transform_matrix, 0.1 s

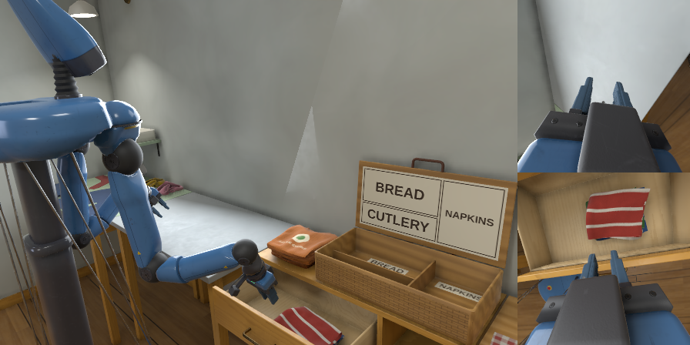R 356 -512 840, 42 4 -91, 0 -100 -5, 26. L 426 267 930, 56 0 -83, -83 0 -56, 40. Base. Camera -356 -1269 1547, 66 71 -27, 72 -69 -7
right matrix: 0.906 -0.005 0.423 0.356 -0.025 -0.999 0.042 -0.512 0.422 -0.049 -0.905 0.840; gripper: 0.026
left matrix: -0.001 -0.825 0.565 0.426 -1.000 0.002 0.002 0.267 -0.003 -0.565 -0.825 0.930; gripper: 0.040
base: 0.000 0.000 0.000

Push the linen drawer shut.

right matrix: 0.870 -0.007 0.493 0.321 -0.062 -0.993 0.096 -0.518 0.489 -0.114 -0.865 0.832
